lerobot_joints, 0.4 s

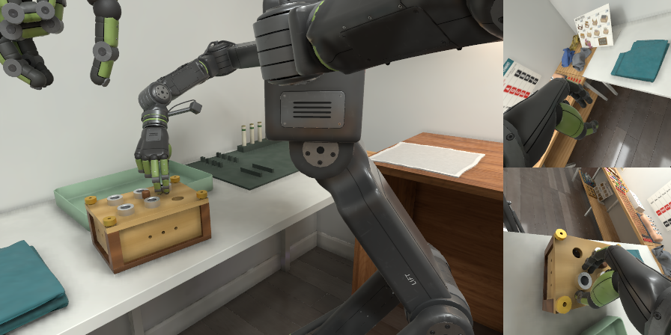R joints 84 29 -104 101 110 -46 -49, 376 4 882, 0 0 -100, -32 95 0, 43, tips 15 17 125, 24 75 126, 7 75 126, -10 42 59, -22 40 54. L joints 80 134 -45 128 107 -79 22, 204 480 1177, 1 0 -100, -94 -34 -1, 34, tips 15 -22 125, 24 -71 125, 6 -71 125, -10 -40 66, -21 -39 59. Torso joints 435. Base. Camera -26 768 1192, 22 -92 -31, -97 -22 -3
{"right_j1.pos": 84.2, "right_j2.pos": 29.0, "right_j3.pos": -104.1, "right_j4.pos": 100.9, "right_j5.pos": 109.7, "right_j6.pos": -46.4, "right_j7.pos": -49.4, "right_grip.pos": 45, "right_thumb_x.pos": 14.9, "right_thumb_y.pos": 16.7, "right_thumb_z.pos": 124.7, "right_index_x.pos": 23.6, "right_index_y.pos": 74.9, "right_index_z.pos": 125.6, "right_middle_x.pos": 6.6, "right_middle_y.pos": 75.4, "right_middle_z.pos": 125.6, "right_ring_x.pos": -9.9, "right_ring_y.pos": 41.6, "right_ring_z.pos": 58.7, "right_little_x.pos": -22.1, "right_little_y.pos": 40.2, "right_little_z.pos": 53.6, "left_j1.pos": 80.3, "left_j2.pos": 134.0, "left_j3.pos": -44.7, "left_j4.pos": 128.4, "left_j5.pos": 106.7, "left_j6.pos": -79.4, "left_j7.pos": 22.0, "left_grip.pos": 35, "left_thumb_x.pos": 15.3, "left_thumb_y.pos": -22.2, "left_thumb_z.pos": 124.5, "left_index_x.pos": 23.5, "left_index_y.pos": -71.4, "left_index_z.pos": 125.0, "left_middle_x.pos": 5.9, "left_middle_y.pos": -71.1, "left_middle_z.pos": 125.0, "left_ring_x.pos": -10.1, "left_ring_y.pos": -40.2, "left_ring_z.pos": 65.9, "left_little_x.pos": -21.0, "left_little_y.pos": -39.3, "left_little_z.pos": 59.0, "t1.pos": 434.8, "forward.pos": 0.0, "left.pos": 0.0, "turn_left.pos": 0.0}

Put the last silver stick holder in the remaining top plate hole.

{"right_j1.pos": 87.2, "right_j2.pos": 32.6, "right_j3.pos": -104.8, "right_j4.pos": 104.5, "right_j5.pos": 110.9, "right_j6.pos": -45.8, "right_j7.pos": -47.7, "right_grip.pos": 48, "right_thumb_x.pos": 14.9, "right_thumb_y.pos": 15.7, "right_thumb_z.pos": 124.7, "right_index_x.pos": 23.9, "right_index_y.pos": 76.4, "right_index_z.pos": 125.6, "right_middle_x.pos": 6.5, "right_middle_y.pos": 76.9, "right_middle_z.pos": 125.6, "right_ring_x.pos": -9.9, "right_ring_y.pos": 41.3, "right_ring_z.pos": 64.1, "right_little_x.pos": -21.4, "right_little_y.pos": 39.1, "right_little_z.pos": 58.8, "left_j1.pos": 80.4, "left_j2.pos": 134.1, "left_j3.pos": -44.8, "left_j4.pos": 128.5, "left_j5.pos": 106.7, "left_j6.pos": -79.4, "left_j7.pos": 22.0, "left_grip.pos": 35, "left_thumb_x.pos": 15.9, "left_thumb_y.pos": -22.7, "left_thumb_z.pos": 124.8, "left_index_x.pos": 23.5, "left_index_y.pos": -71.6, "left_index_z.pos": 125.0, "left_middle_x.pos": 5.7, "left_middle_y.pos": -71.4, "left_middle_z.pos": 124.6, "left_ring_x.pos": -10.2, "left_ring_y.pos": -40.4, "left_ring_z.pos": 65.6, "left_little_x.pos": -21.3, "left_little_y.pos": -39.3, "left_little_z.pos": 58.7, "t1.pos": 435.4, "forward.pos": -0.1, "left.pos": 0.0, "turn_left.pos": 0.0}
